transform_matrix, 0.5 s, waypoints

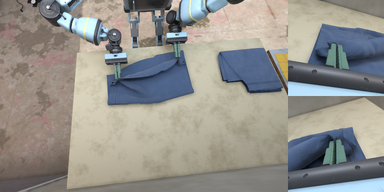R 585 -216 77, 94 0 -34, 0 -100 0, 4. L 479 118 79, 94 0 -34, 0 -100 1, 3. Base. Camera 950 -113 739, -35 3 -94, 9 100 0
right matrix: 0.339 0.003 0.941 0.585 0.003 -1.000 0.002 -0.216 0.941 0.002 -0.339 0.077; gripper: 0.004
left matrix: 0.344 0.003 0.939 0.479 0.009 -1.000 0.000 0.118 0.939 0.008 -0.344 0.079; gripper: 0.003
base: 0.000 0.000 0.000

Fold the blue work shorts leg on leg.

right matrix: 0.339 0.003 0.941 0.580 0.003 -1.000 0.002 -0.215 0.941 0.002 -0.339 0.077; gripper: 0.042
left matrix: 0.344 0.003 0.939 0.468 0.008 -1.000 0.000 0.121 0.939 0.008 -0.344 0.077; gripper: 0.002
